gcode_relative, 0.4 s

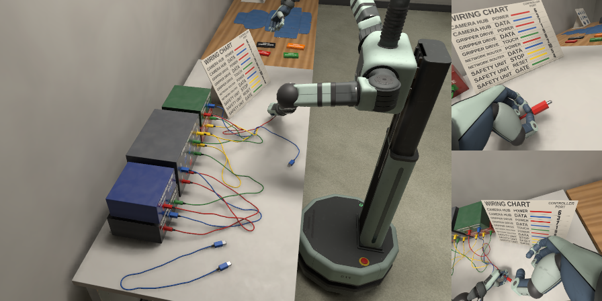R 481 -318 1156, -9 84 -53, 65 -35 -68, 14, tips 14 20 91, 14 58 91, 6 36 62, -8 34 55. L 422 -135 829, -22 -51 -83, -92 38 1, 0, tips 14 -30 90, 16 -44 91, 5 -38 53, -8 -36 47. Base. Camera 324 1371 1867, 18 -74 -65, -97 -22 -1

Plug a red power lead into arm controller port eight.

T1 G91 G1 X0.0 Y0.0 Z0.0 A0.0 B0.0 C0.0 S14.5
T2 G91 G1 X-14.3 Y-32.6 Z0.3 A-0.6 B-0.1 C-0.7 S0.0
